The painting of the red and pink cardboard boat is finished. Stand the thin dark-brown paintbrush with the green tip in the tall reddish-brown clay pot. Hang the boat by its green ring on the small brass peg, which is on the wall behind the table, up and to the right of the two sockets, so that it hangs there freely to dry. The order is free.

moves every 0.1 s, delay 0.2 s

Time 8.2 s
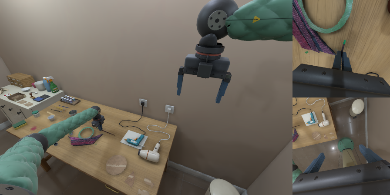C532 R540557340500600500592500461110e652500281 L393716461500600502540498592005e365622341

L488455519509503516500
L485459521509503516500
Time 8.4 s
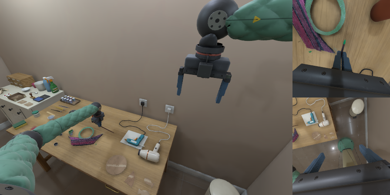C532 R540557340500600500592500461110e653500281 L391706465489599508542497591005e362617342

L484459522510503516500
L483459522510503517500
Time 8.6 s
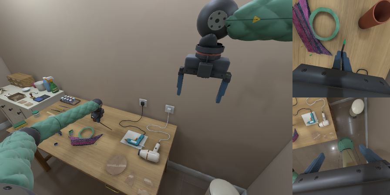C532 R540557340500600500592500461110e652500281 L388698469478596515544496590005e361614343

L484460521510503517500
L485460522509504516500
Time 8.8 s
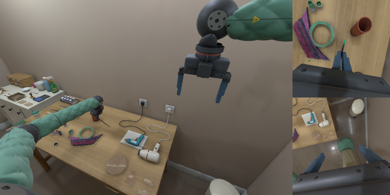C532 R540557340500600500592500461110e652500281 L384689474467592522547496588005e360611344

L484463522509504516500
L482465524510503516500
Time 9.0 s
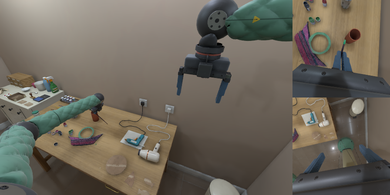C532 R540557340500600500592500461110e652500281 L381681479457585529550495587005e360608346

L481469525510503517500
L479472527510503517500
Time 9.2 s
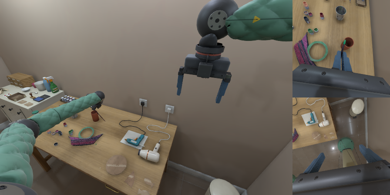C532 R540557340500600500592500461110e652500281 L377674485448578536552495585005e361606348

L478477528510504517500
L477480529510504517500
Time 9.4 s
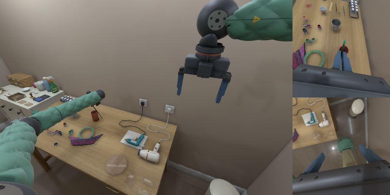C532 R540557340500600500592500461110e652500281 L372668491440568542555496584005e363605350

L477484529510504516500
L476486529510503516500
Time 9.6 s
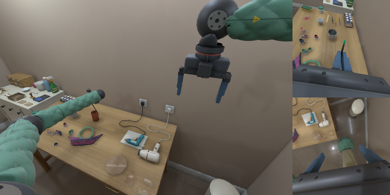C532 R540557340500600500592500461110e652500281 L367665497434557548557498582005e365605352

L480490524508503513500
L486494517506502510500
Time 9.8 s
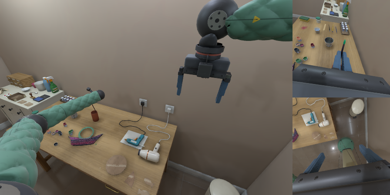C532 R540557340500600500592500461110e652500281 L362662504429545553559499580005e369606354

L492496509
L498498501501501502500
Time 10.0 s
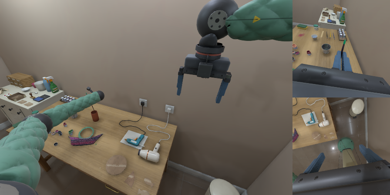C532 R540557340500600500592500461110e652500280 L358661509426538556561500579005e373606356

hold
L500498497
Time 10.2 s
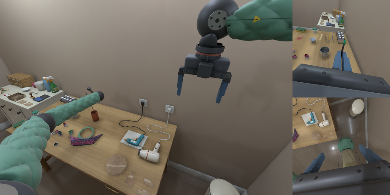C532 R540557340500600500592500461110e652500280 L358661509426536557561500579005e373606356

hold
hold
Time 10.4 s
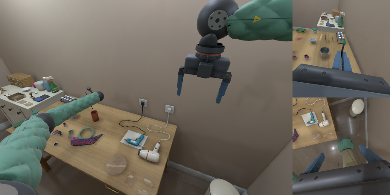C532 R540557339500600500592500461110e652500280 L358661509426536557562500579005e373606357

L501499498
L501499498
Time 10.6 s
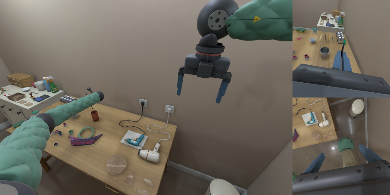C532 R540557340500600500592500461110e652500281 L358661509426536557561500579005e373606357

hold
L500498498
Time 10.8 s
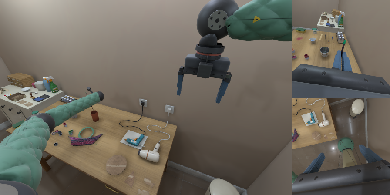C532 R540557340500600500592500461110e652500280 L358661509426536557561500579005e373606357

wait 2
L501506497
L502517497
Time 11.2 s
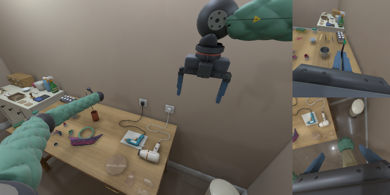C532 R540557340500600500592500461110e652500280 L358661509426536557561500579005e373607357

L504529496
L505536495
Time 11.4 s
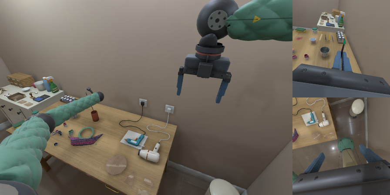C532 R540557340500600500592500461110e652500281 L358664509426536557561500579005e375608357

L504540494
L504538494
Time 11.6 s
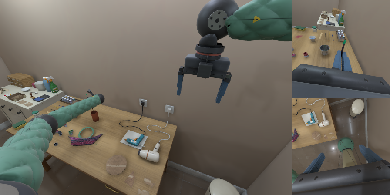C532 R540557340500600500592500461110e652500281 L359671509426536557561500579005e378612357

L503532494
L503522495
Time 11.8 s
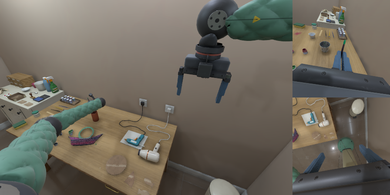C532 R540557340500600500592500461110e652500280 L359680508426536557561500579005e383616358

L502513496501500499500
L502508497
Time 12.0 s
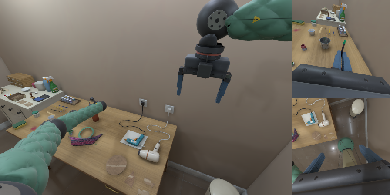C532 R540557340500600500592500461110e652500280 L360687507426536557561500579005e385618358

hold
L501499498
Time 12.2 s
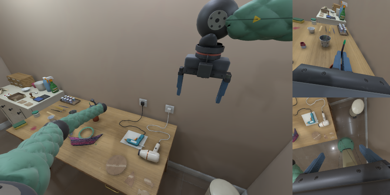C532 R540557340500600500592500461110e652500280 L360690507427536558562499579005e387619358

hold
L501497498
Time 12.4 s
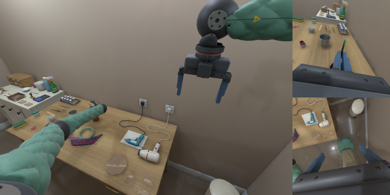C532 R540557340500600500592500461110e652500280 L360691507427536558561499579005e387619358

hold
hold
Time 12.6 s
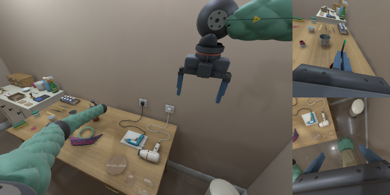C532 R540557340500600500592500461110e652500281 L360691507427536558561499579005e387619358

hold
L501496498
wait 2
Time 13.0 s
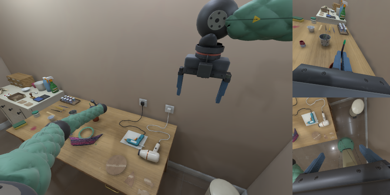C532 R540557340500600500592500461110e652500281 L360691507427536558562499579005e387619358

L500497497
hold
L500497498500500500525
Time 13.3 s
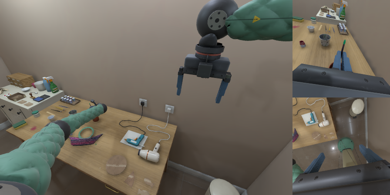C532 R540557340500600500592500461110e652500281 L360691507427536558561499579005e387619358

L501497498
hold
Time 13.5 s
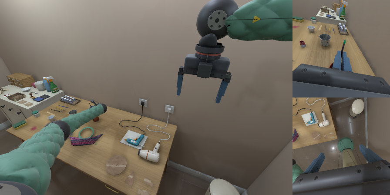C532 R540557340500600500592500461110e652500281 L360691507427536558562499579005e387619358

hold
L505494493500500500505e509500506
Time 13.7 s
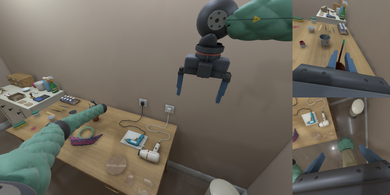C532 R540557340500600500592500461110e652500281 L360691507427536558562499579030e387619358

L515490486e497498500
L521486481500500500505
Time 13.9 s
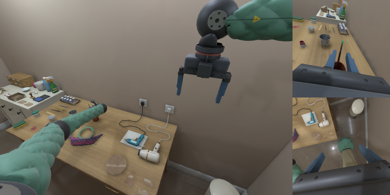C532 R540557340500600500592500461110e652500281 L361691507427536558561499579035e386619358

L523486480
L518488484
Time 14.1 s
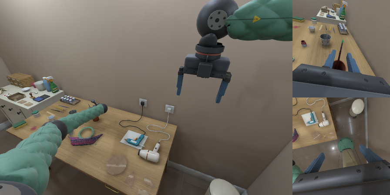C532 R540557340500600500592500461110e652500280 L365689504427536558562499579040e380617356

L509493492
hold
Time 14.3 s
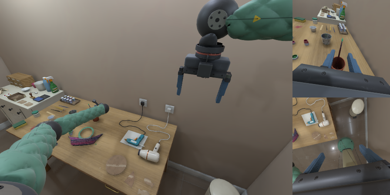C532 R540557340500600500592500461110e652500281 L369686500427536558562499579040e377616354

hold
hold
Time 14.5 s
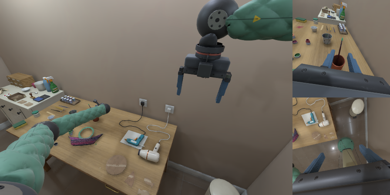C532 R540557340500600500592500461110e652500281 L370685499427536558562499579040e377617354

hold
L500502492498501497500
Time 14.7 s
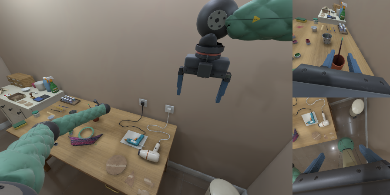C532 R540557340500600500592500461110e652500281 L370686499427536557562499579040e377617354

L500508485495502493500
L499513479491502488500
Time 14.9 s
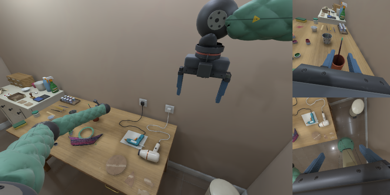C532 R540557340500600500592500461110e652500280 L371686499427537557562499579040e375616353

L499516476489503485500
L499518475489503484500
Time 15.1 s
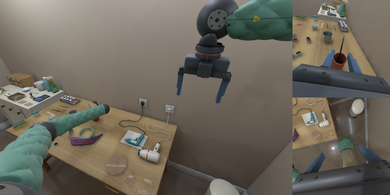C532 R540557340500600500592500461110e652500280 L370689495430544557563499578040e371615350

L499519475489503485500
L500519474488504484500
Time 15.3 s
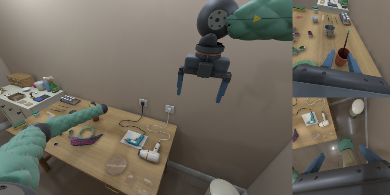C532 R540557340500600500592500461110e652500281 L370693491437556554564498576040e366614347

L501518473488504484500
L500517473488503484500
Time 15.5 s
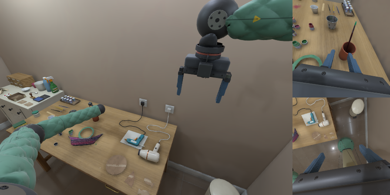C532 R540557340500600500592500461110e652500281 L370697486446567550566497575040e361613344

L500518472488503484500
L500516473489504484500
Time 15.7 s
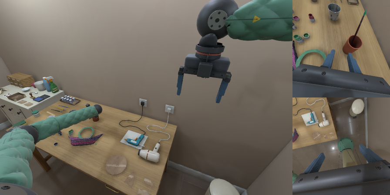C532 R540557340500600500592500461110e652500281 L370702480455577545568496574040e357612341

L500516473489504484500
L500513478490503487500
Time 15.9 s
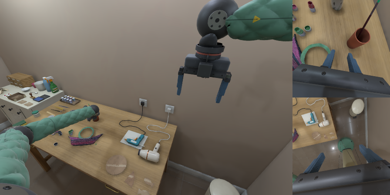C532 R540557340500600500592500461110e653500281 L370706474466585539569494572040e354610338

L501510482492502490500
L501504489496501494500
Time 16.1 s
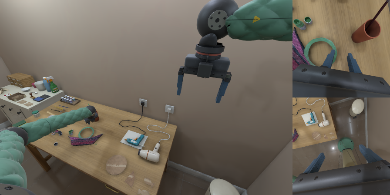C532 R540557340500600500592500461110e653500281 L370709469477591533570492571040e352610337

hold
hold
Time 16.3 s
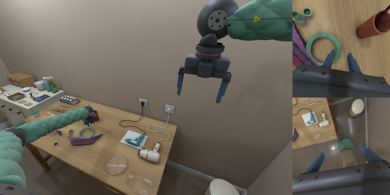C532 R540557340500600500592500461110e653500281 L371712466483594529570491570040e351610336

hold
L500509499
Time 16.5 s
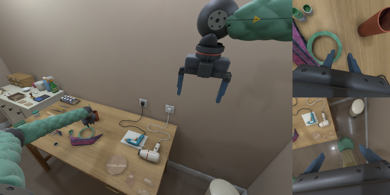C532 R540557340500600500592500461110e653500281 L371712466484594528570491570040e351610336

L500520498
L501528498499500500500
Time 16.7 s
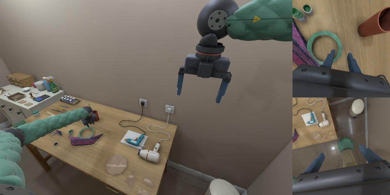C532 R540557340500600500592500461110e653500281 L370713466484594528570491570040e352611336

L501526499
L501521499
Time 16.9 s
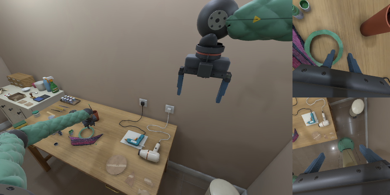C532 R540557340500600500592500461110e653500281 L370720466484595528570491570040e355614337

L501513498
L500505498
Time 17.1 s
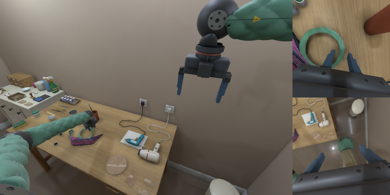C532 R540557340500600500592500461110e653500281 L371725466484595527570492570040e358617337

hold
hold
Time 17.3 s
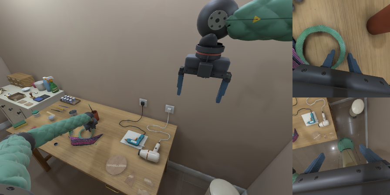C532 R540557340500600500592500461110e653500281 L371727466484595527570492570040e358618337

hold
hold
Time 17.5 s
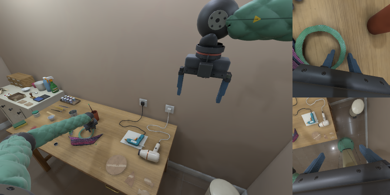C532 R540557340500600500592500461110e653500281 L371727466484595528570492570040e358618338

L501498499
L501499499
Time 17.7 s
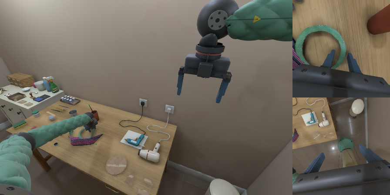C532 R540557340500600500592500461110e653500281 L371727466484595528570492570040e358618338

hold
hold
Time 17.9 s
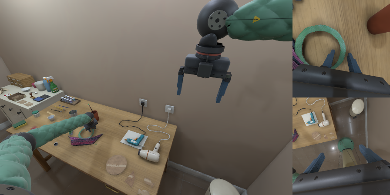C532 R540557340500600500592500461110e653500281 L371727466484595527570492570040e359619338

L500497499
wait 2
L500498498500500500460
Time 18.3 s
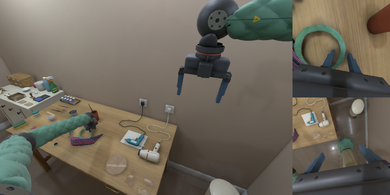C532 R540557340500600500592500461110e653500281 L371727466484595528570492570040e359619338

hold
hold
L501497499
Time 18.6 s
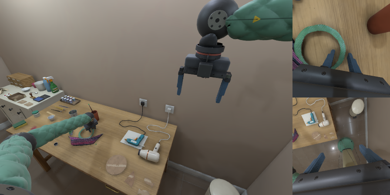C532 R540557340500600500592500461110e653500281 L371728466484595527570492570032e359619338

hold
hold
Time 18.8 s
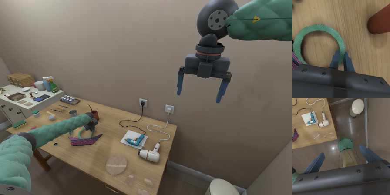C532 R540557340500600500592500461110e653500281 L371728466484595527570492570015e359619338

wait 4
L499497498
hold
L500497498
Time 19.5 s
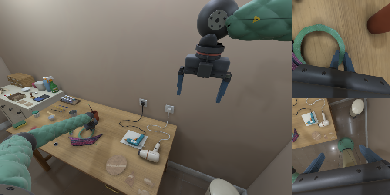C532 R540557340500600500592500461110e653500281 L371727466484595527570492570015e359619338

hold
hold
